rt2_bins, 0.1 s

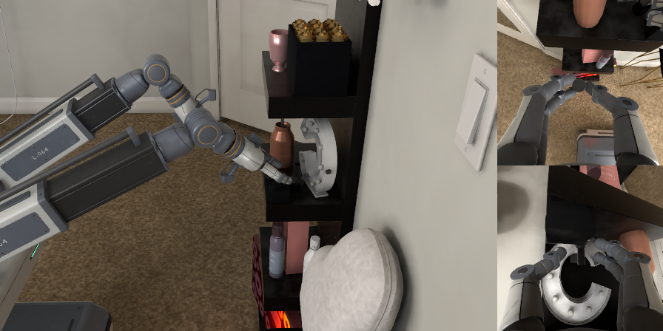R 774 98 349, 69 31 -65, -41 91 -1, 41, tips 0 -29 145, 12 29 146, -12 29 146. L 621 251 348, 56 0 -83, 0 -100 -1, 11, tips 0 15 145, 12 -14 147, -12 -13 146. Camera 677 -922 967, 2 86 -50, 100 -2 0

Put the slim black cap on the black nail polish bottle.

0 134 131 123 128 128 129 172 128 128 128 128 128 128 128 128 128 128 128 128 128 128 128 255 128 128 128 128 128 128 128 128 128
